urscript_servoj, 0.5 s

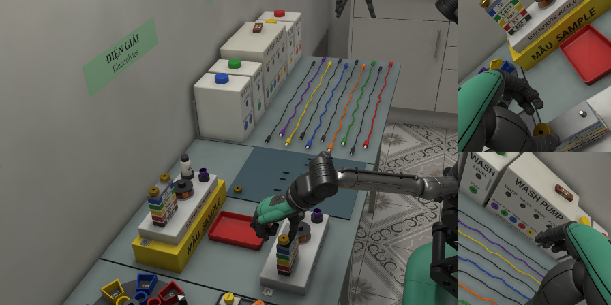R joints 129 62 -75 96 -94 97 -147, 518 -300 338, 0 0 -100, 100 0 0, 96, tips 15 -12 123, 21 106 124, 4 106 125, -13 107 122, -28 104 102. L joints 109 77 -80 54 97 -72 -26, 538 638 152, 0 0 -100, -100 2 0, 37, tips 25 -17 125, 24 -69 125, 6 -69 125, -10 -41 66, -22 -39 59. Torso joints 188. Base. Camera 292 1412 929, 34 -76 -56, -93 -35 -8
servoj([2.2486, 1.0883, -1.3163, 1.6829, -1.6347, 1.6884, -2.5601]) # right
rq_move(0) # right
set_thumb([0.015, -0.012, 0.123]) # right
set_index([0.021, 0.106, 0.124]) # right
set_middle([0.004, 0.106, 0.125]) # right
set_ring([-0.013, 0.107, 0.122]) # right
set_little([-0.028, 0.104, 0.102]) # right
servoj([1.8940, 1.3472, -1.3951, 0.9375, 1.6922, -1.2492, -0.4544]) # left
rq_move(157) # left
set_thumb([0.025, -0.017, 0.125]) # left
set_index([0.024, -0.069, 0.125]) # left
set_middle([0.006, -0.069, 0.125]) # left
set_ring([-0.010, -0.041, 0.066]) # left
set_little([-0.022, -0.039, 0.059]) # left
set_torso([0.188])
set_base([0.000, 0.000, 0.0000])

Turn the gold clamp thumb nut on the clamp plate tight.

servoj([2.2472, 1.0938, -1.3156, 1.6823, -1.6332, 1.6862, -2.5648]) # right
servoj([1.8637, 1.4824, -1.3656, 1.1175, 1.6905, -1.2469, -0.4096]) # left
rq_move(176) # left
set_thumb([0.014, -0.025, 0.124]) # left
set_index([0.024, -0.070, 0.125]) # left
set_middle([0.006, -0.070, 0.125]) # left
set_ring([-0.010, -0.040, 0.065]) # left
set_little([-0.021, -0.039, 0.059]) # left
set_base([0.000, 0.001, 0.0007])
